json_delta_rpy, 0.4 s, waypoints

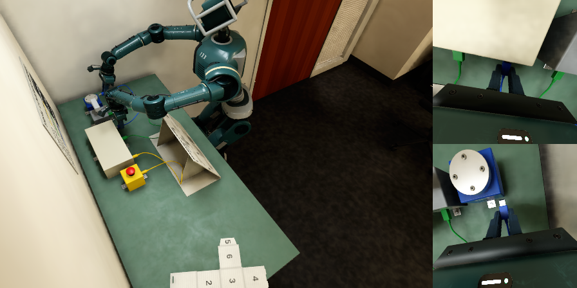R 677 -83 73, 32 18 -93, 46 -89 -1, 16. L 563 160 47, 6 3 -100, 45 -89 1, 16. Base. Camera 217 1129 1089, -11 -61 -79, -99 11 6

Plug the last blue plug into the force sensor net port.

{"right": {"position": {"x": 0.0, "y": 0.0, "z": 0.1}, "grip": 0.00}, "left": {"position": {"x": 6.6, "y": 3.5, "z": 0.6}, "rotation": {"roll": 0.0, "pitch": -0.1, "yaw": 0.0}, "grip": 0.00}, "base": {"forward": -0.1, "left": 0.2, "turn_left": 0.0}}
